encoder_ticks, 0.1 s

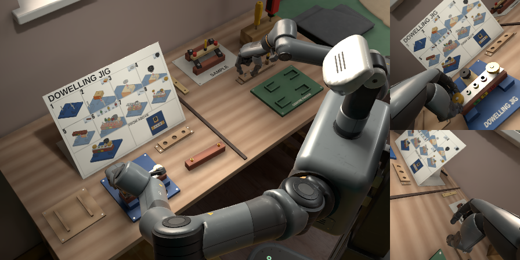R joints -26 63 21 135 55 -67 23, 442 -399 125, 0 0 -100, 100 5 0, 14, tips 17 25 123, 25 67 125, 6 44 75, -13 40 67. L joints 99 79 -124 119 51 -21 57, 574 204 82, 0 1 -100, -88 48 0, 17, tips 17 -28 123, 25 -65 124, 6 -59 124, -14 -42 57. Torso joints 656. Base. Camera 56 770 1226, 29 -58 -76, -89 -46 1
1747,2759,2287,3588,2677,1282,2308,14,17,25,123,25,67,125,6,44,75,-13,40,67,3172,2947,635,3399,2628,1809,2701,17,17,-28,123,25,-65,124,6,-59,124,-14,-42,57,656,0,0,2048

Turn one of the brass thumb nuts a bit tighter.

1746,2758,2291,3588,2680,1282,2305,14,17,25,123,26,67,125,6,44,74,-13,40,66,3232,2923,584,3385,2821,1879,2458,3,21,-65,107,23,-45,116,6,-43,115,-13,-42,57,655,0,0,2048
